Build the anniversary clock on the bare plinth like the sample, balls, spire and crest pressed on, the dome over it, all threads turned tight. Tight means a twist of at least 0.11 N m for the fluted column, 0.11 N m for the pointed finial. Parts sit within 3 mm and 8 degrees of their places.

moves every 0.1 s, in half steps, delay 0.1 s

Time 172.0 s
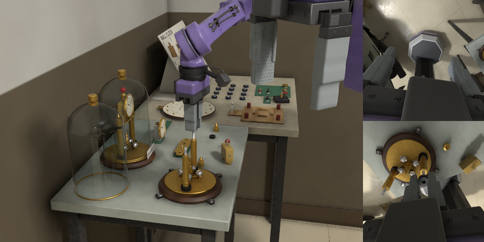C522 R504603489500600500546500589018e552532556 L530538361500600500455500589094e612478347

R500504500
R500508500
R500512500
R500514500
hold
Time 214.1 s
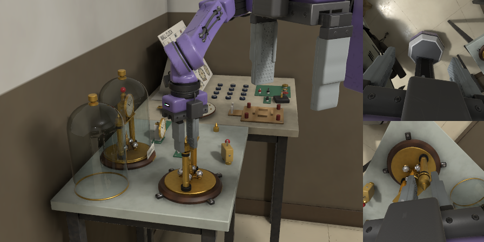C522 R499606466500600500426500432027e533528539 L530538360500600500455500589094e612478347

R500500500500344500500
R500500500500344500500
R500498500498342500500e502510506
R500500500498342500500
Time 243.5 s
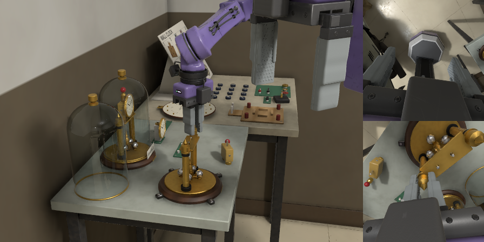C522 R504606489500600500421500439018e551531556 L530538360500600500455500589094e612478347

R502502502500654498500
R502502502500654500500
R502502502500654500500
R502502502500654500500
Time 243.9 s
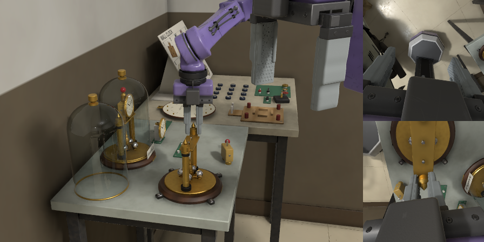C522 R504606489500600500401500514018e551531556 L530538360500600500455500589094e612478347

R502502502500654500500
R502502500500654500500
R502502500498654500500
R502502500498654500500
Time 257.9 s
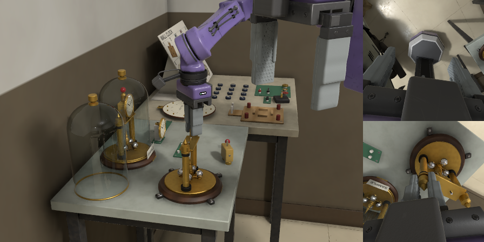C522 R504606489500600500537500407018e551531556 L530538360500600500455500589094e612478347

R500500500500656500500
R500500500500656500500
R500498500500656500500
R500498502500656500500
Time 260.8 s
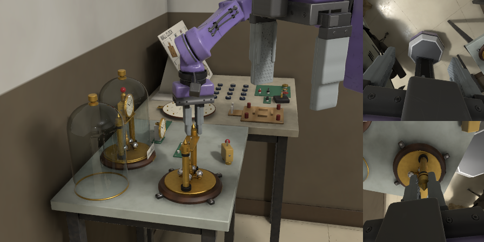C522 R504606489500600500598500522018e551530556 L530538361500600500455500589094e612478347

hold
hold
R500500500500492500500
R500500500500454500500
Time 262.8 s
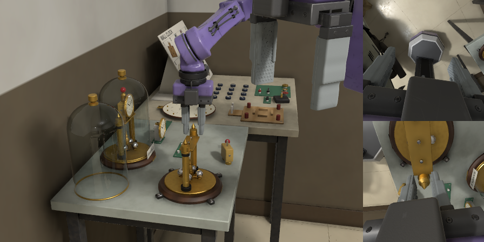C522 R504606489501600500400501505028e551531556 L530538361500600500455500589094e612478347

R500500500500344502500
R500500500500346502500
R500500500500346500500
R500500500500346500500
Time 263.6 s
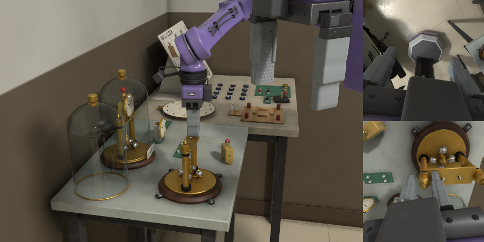C522 R504606489500600500501500400028e551531556 L530538360500600500455500589094e612478347

R500500500500344500500
R500500500500344500500
R500500500500352500500
R500500498500390500500
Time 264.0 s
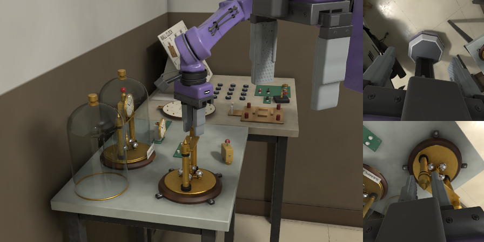C522 R504606489500600500573500432028e551530556 L530538360500600500455500589094e612478347

R500500500500434500500
hold
R500500500500490500472
hold
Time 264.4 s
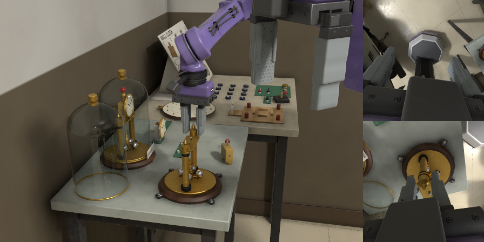C522 R504606489500600500593500464028e551530556 L530538360500600500455500589094e612478347

hold
hold
R500500500500508500500
R500500500500546500500
R500500500500590500500
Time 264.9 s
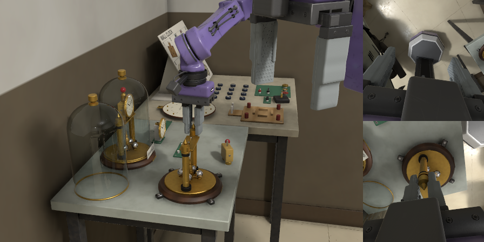C522 R504606489500600500593500464018e551530556 L530538361500600500455500589094e612478347

R500500500500628500500
R500500500500646500500
R500500500500652500500
R500500500500654500500
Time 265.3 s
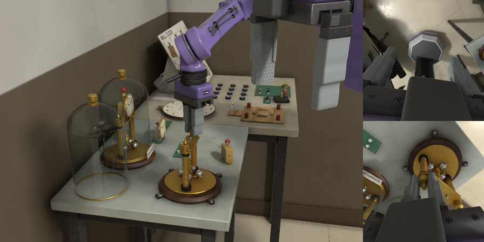C522 R504606489500600500555500416018e551530556 L530538360500600500455500589094e612478347

R500500500500656500500
R500500500500656500500
R500500500500656500500
R500500500500656500500
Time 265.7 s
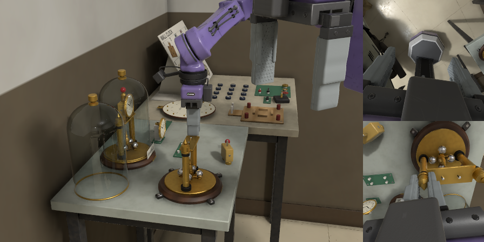C522 R504606489500600500487500401018e551530556 L530538360500600500455500589094e612478347

R500500502500656500500
R500500502500656500500
R500500502500656500500
R500498502500656500500
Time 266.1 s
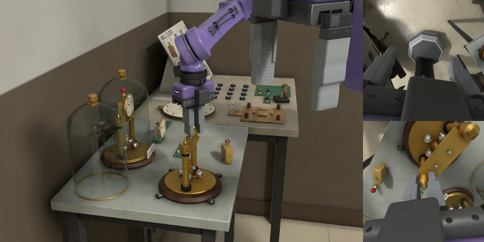C522 R504606489500600500413500450018e551530556 L530538360500600500455500589094e612478347

R500498502500656500500
R500498502500656500500
R502498502500656500500
R502498502500656500500
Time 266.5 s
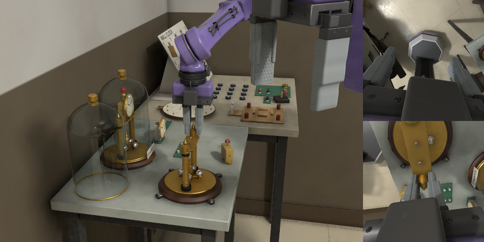C522 R504606489500600500402500519018e551531556 L530538360500600500455500589094e612478347

R502498502500654500500
R502498502500654498500
R502498502500654498500
R502498502500656498500
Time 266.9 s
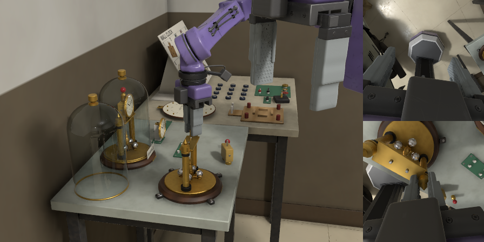C522 R504606489500600500455500589018e551531556 L529538360500600500455500589094e612478347

R502498502500656500500
R504498502500656500500
R504498500500656500500
R504498500500656500500
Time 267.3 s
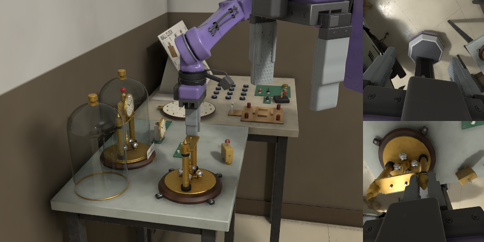C522 R504606489500600500534500594018e551530556 L530538360500600500455500589094e612478347

R502498500500656500500
R502498500500648500500
R502498500500610500500
R502498500500566500500
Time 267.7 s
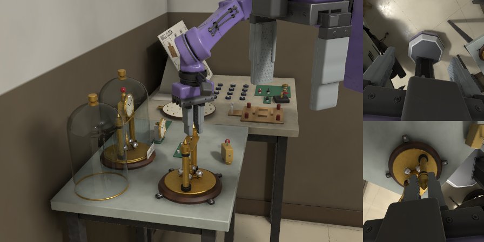C522 R504606489500600500587500549018e551530556 L530538361500600500455500589094e612478347

hold
hold
hold
hold
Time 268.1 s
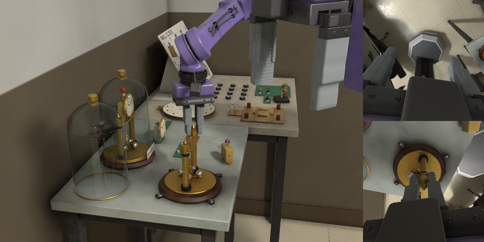C522 R504606489500600500597500522018e551530556 L530538361500600500455500589094e612478347

R502498500500500500510
R502498500500500500509
hold
hold
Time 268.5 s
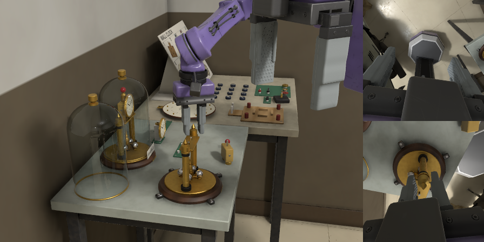C522 R504606489500600500598500522027e551530556 L530538361500600500455500589094e612478347

R500500500500494500500
R500500500500456500500
R500500500500414500500
R500500500500376500500
R500500500500358500500
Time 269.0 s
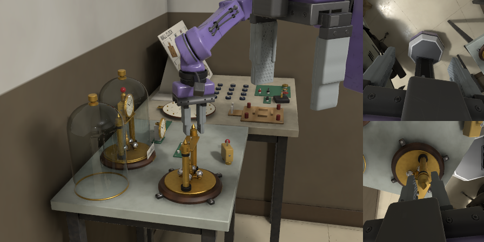C522 R504606489500600500593500537027e551530556 L530538361500600500455500589094e612478347

R500500500500352500500
R500500500500350500500
R500500500500348500500
R500500500500348500500
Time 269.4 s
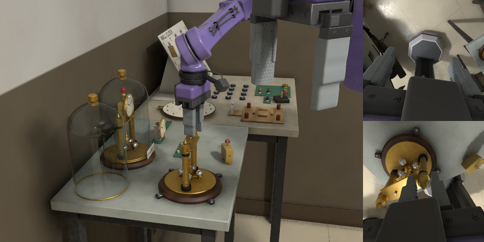C522 R504606489500600500542500591027e551530556 L530538361500600500455500589094e612478347

R502498500500348500500
R502498500500348500500
R502500500500348500500
R500500500500348500500
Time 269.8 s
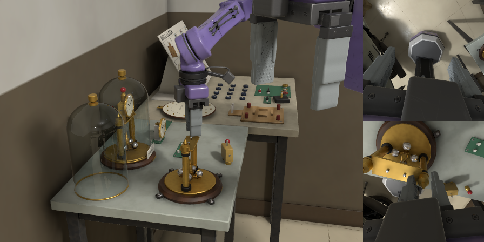C522 R504606489500600500465500594027e551531556 L530538360500600500455500589094e612478347

R500500500500348500500
R500500500500348500500
R500500500500348500500
R500500500500348500500
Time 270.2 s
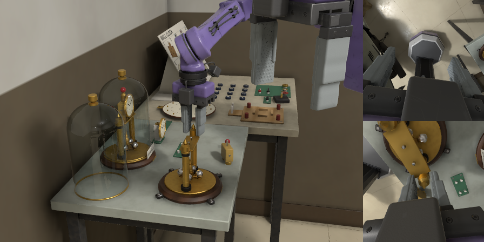C522 R504606489500600499409501541027e551531556 L530538361500600500455500589094e612478347

R500500500500348502500
R500498500500348502500
R500500500500348502500
R500500500500356500500
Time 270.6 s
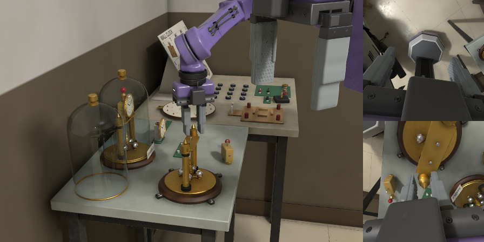C522 R504606489500600500407500463027e551531556 L530538360500600500455500589094e612478347

R500500500500392500500
hold
hold
R500500500500492500473
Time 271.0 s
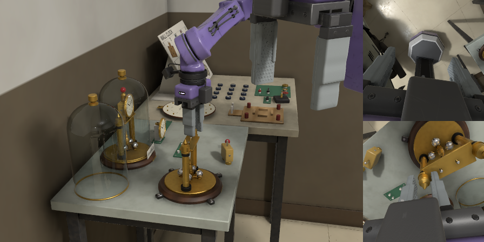C522 R504606489500600500447500415027e551530556 L530538360500600500455500589094e612478347

hold
hold
hold
hold
R502498500
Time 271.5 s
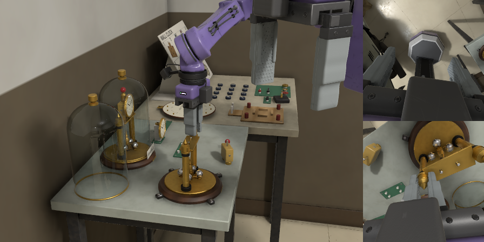C522 R504606489500600500450500413018e551530556 L530538360500600500455500589094e612478347

R502496500500506500500
R502494500500544500500
R502494500500586500500
R502494500500624500500
R502494500500642500500
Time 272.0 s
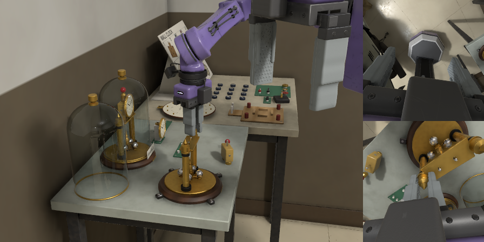C522 R504606489500600500431500428018e551531556 L529538360500600500455500589094e612478347

R502494502500648500500
R502494502500650500500
R502494502500652500500
R502494500500652500500
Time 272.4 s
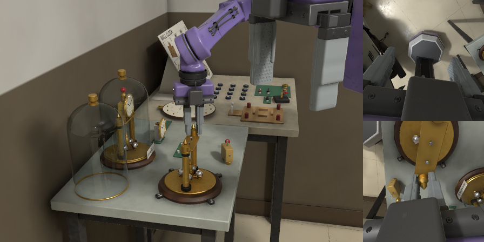C522 R504606489500600500400500496018e551531556 L529538360500600500455500589094e612478347

R502494500500652500500
R502494500500652498500
R502494500500652498500
R502494500500652498500
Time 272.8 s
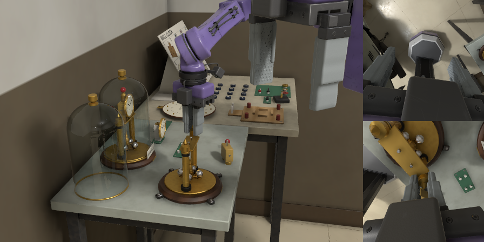C522 R504606489500600500427500568018e551531556 L529538361500600500455500589094e612478347

R502494500500652500500
R502494500500652500500
R502494500500652500500
R502494500500652500500
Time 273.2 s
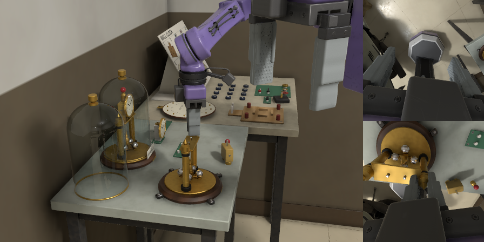C522 R504606489500600500497500600018e551530556 L529538360500600500455500589094e612478347

R502494500500654500500
R500494502500654500500
R500496502500654500500
R500496502500646500500
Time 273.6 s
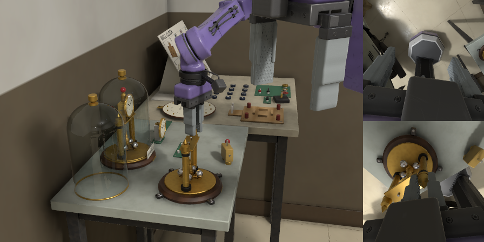C522 R504606489500600500569500572018e551530556 L530538360500600500455500589094e612478347

R502496502500610500500
R502496500500566500500
R502498500
hold
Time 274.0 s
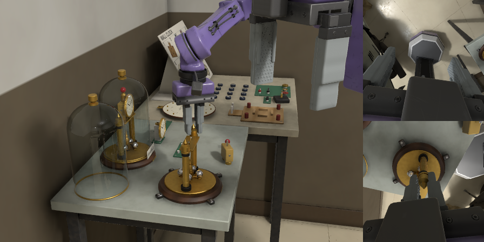C522 R504606489500600500597500525018e551530556 L530538361500600500455500589094e612478347

hold
hold
R502498500500502500510
hold
hold
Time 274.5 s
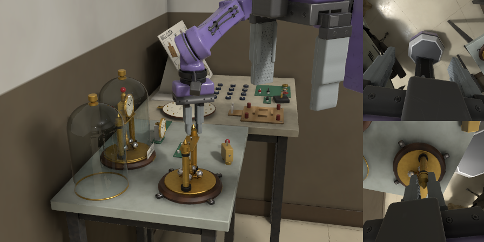C522 R504606489500600500597500523019e551530556 L530538360500600500455500589094e612478347

hold
hold
hold
R500478500
R500456502500498500500
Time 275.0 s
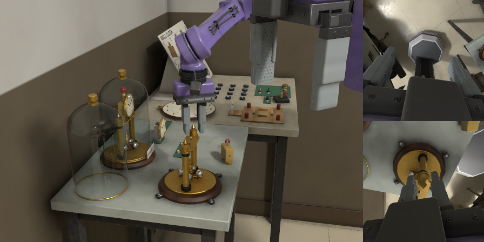C522 R504605489500600500598500522027e551530556 L530538361500600500455500589094e612478347

R504434504500484500500
R510430507500468500500
R523448521500446500500
R538474538500432500532
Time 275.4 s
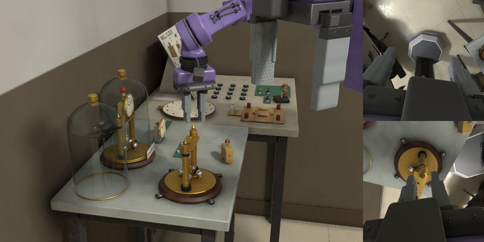C522 R505597490500600500595500531027e554534558 L530538360500600500455500589094e612478347

R557504557500418500500
R572524572500408500500
R581536579502400500500
R583542581502398500500e650610491
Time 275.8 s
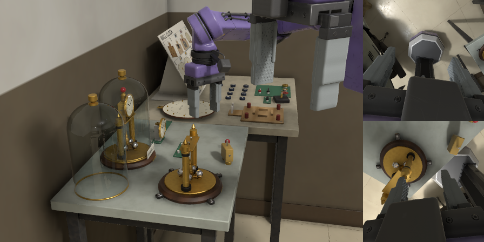C522 R513596498500600499574501567059e566551560 L530538361500600500455500589094e612478347

R576550574502396500500e645588481
R566560564502396500500e633560482
R553576551502396500500e609528488
R540586538502400500500e582504495
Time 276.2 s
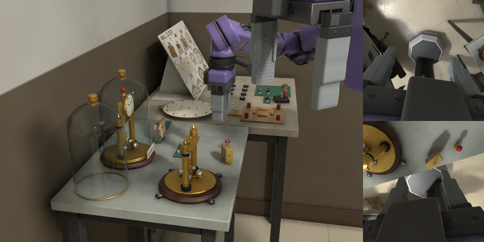C522 R524604509500600499529501596059e588566558 L530538361500600500455500589094e612478347

R525584525502416500500e552490503
R515574515502436500500e528484506
R506550508502460500500e510486507
hold
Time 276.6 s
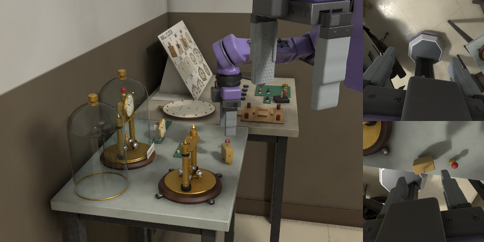C522 R528616513500600499486501599059e598566558 L530538361500600500455500589094e612478347

R500510500
hold
hold
hold
R500516498e498492506
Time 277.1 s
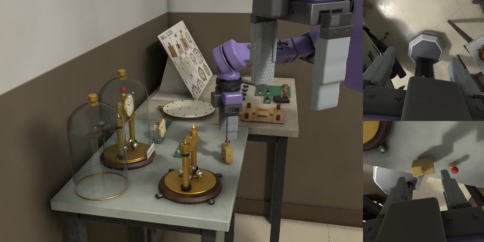C522 R528618513500600500480500598059e599565559 L530538360500600500455500589094e612478347

R500534498500498500500e492486508
R502554498e489478513
R500564498e485478513
R500562500e488486509
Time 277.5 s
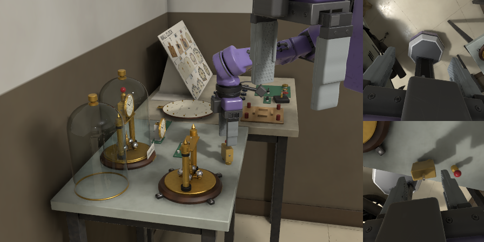C522 R528623512500600500480500598059e598564559 L530538360500600500455500589094e612478347

R500552500
R500534500
hold
hold
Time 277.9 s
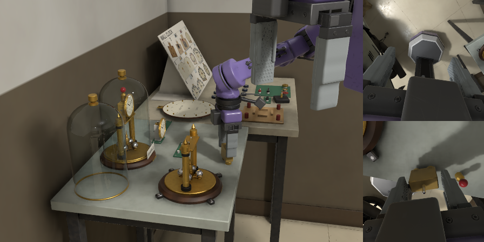C522 R528631512500600500479500598059e596562560 L530538361500600500455500589094e612478347

R502502500500500500460
R502500500500500500460
R502500500500500500460
R500500500500500500490
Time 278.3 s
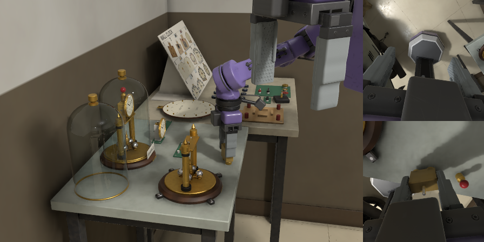C522 R528632512500600500479500598045e596562560 L530538360500600500455500589094e612478347

R500500500500500500490
R500500500500500500490
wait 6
R500478500
R500454500500504500500
R500420500500508500500e503478510
R500394498500514500500e501472514
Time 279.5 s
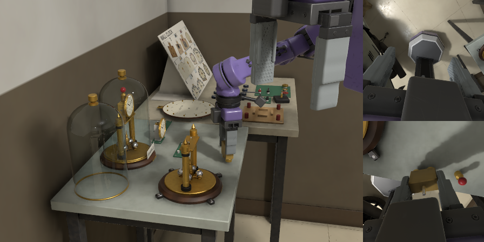C522 R528629512500600500479500598045e596561561 L530538361500600500455500589094e612478347

R496374494500518500500e489466517
R489364487500520500500e467458518
R476366471500522500500
R463374452500524500500
